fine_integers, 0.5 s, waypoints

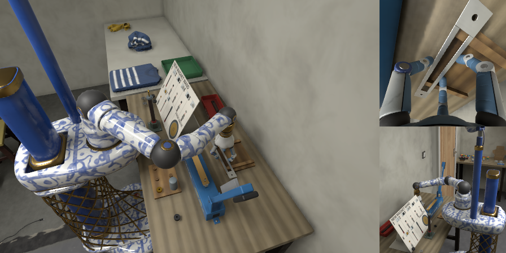R 557 -113 790, 0 -1 -100, 100 0 0, 53, tips 0 -29 147, 32 19 147, -32 19 147. Base. Camera 219 -726 1642, 20 70 -69, 95 -30 -2
55678,-11279,79039,22155,22100,-106,5344,0,-2926,14729,3207,1921,14738,-3215,1933,14740,0,0,0

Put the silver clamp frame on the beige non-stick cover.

55520,-13155,83852,22154,22099,-101,3885,0,-2391,14579,3086,1637,14726,-3094,1646,14730,-2,-4,-2
